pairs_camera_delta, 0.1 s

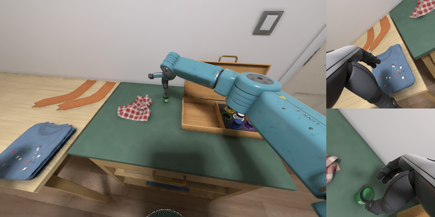R 14 -110 643, 0 71 70, -3 -70 71, 54, tips 15 13 124, 21 81 126, 4 81 125. L -495 147 232, 0 71 70, 12 70 -71, 96, tips 15 12 123, 21 -106 124, 4 -106 125. Base. Head -7 45. Camera 467, 0 -71 -70

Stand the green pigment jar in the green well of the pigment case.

R: position x=+0 y=+2 z=+3 rotation rx=+0.1 ry=+0.0 rz=+0.0 grip=-1 thumb thumb_x=+0 thumb_y=+0 thumb_z=+0 index index_x=+0 index_y=-1 index_z=+0 middle middle_x=+0 middle_y=+0 middle_z=+0 | L: position x=+0 y=+0 z=+0 | base forward=+0 left=+0 turn_left=+0.0 | head pan=+0.1 tilt=+0.0
